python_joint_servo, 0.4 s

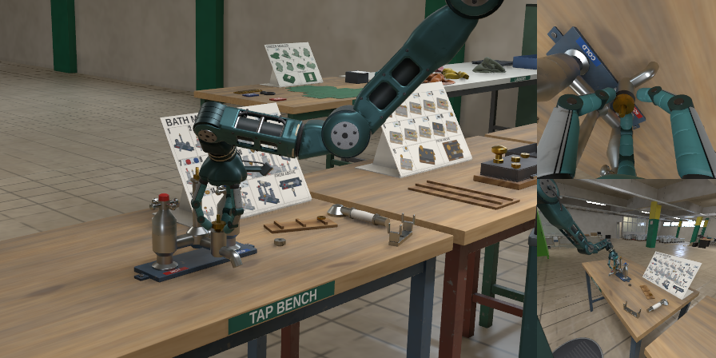R joints -14 33 66 -42 -99 -87, 568 44 968, 7 -2 -100, -11 99 -3, 35, tips 0 -26 153, 22 13 152, -22 13 152. Torso joints 825. Base. Camera -230 1485 1465, 42 -88 -24, -90 -43 1
arm.servo_j([-0.252, 0.572, 1.150, -0.740, -1.725, -1.522])
arm.gripper.move(0.035)
arm.move_thumb(0.000, -0.026, 0.153)
arm.move_index(0.022, 0.013, 0.152)
arm.move_middle(-0.022, 0.013, 0.152)
torso.move(0.825)
base.move(0.000, 0.000, 0.000)

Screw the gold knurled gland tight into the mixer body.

arm.servo_j([-0.205, 0.581, 1.129, -0.741, -1.682, -1.546])
